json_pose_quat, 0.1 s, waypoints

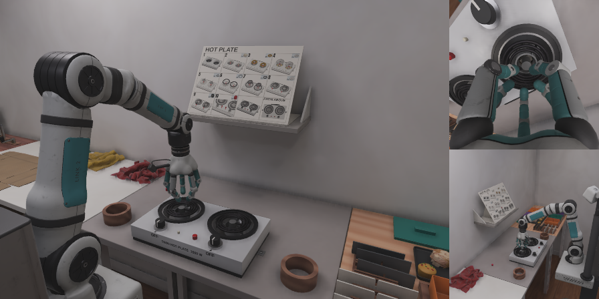R 527 5 122, 0 -1 -100, 100 1 0, 39, tips 0 -28 146, 26 -9 146, 16 22 146, -16 22 146, -26 -9 146. Base. Camera -231 -540 609, 84 43 -33, 45 -89 -1
{"arm": {"position": [0.527, 0.005, 0.122], "rotation": [0.003, 0.704, 0.710, 0.000], "gripper": 0.039, "thumb": [0.000, -0.028, 0.146], "index": [0.026, -0.009, 0.146], "middle": [0.016, 0.022, 0.146], "ring": [-0.016, 0.022, 0.146], "little": [-0.026, -0.009, 0.146]}, "base": [0.000, 0.000, 0.000]}

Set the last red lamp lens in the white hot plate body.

{"arm": {"position": [0.569, 0.053, 0.114], "rotation": [0.000, 0.710, 0.704, -0.001], "gripper": 0.038, "index": [0.027, -0.008, 0.146], "middle": [0.016, 0.021, 0.146], "ring": [-0.016, 0.021, 0.146], "little": [-0.025, -0.008, 0.146]}}
